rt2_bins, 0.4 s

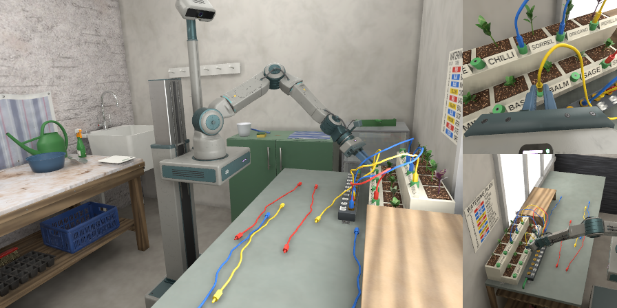R 718 109 127, 72 -26 -65, -34 -94 0, 13. Base. Camera 718 -1151 472, -42 88 -23, 91 42 -6

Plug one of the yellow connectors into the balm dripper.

0 134 126 120 127 127 128 254 128 128 128
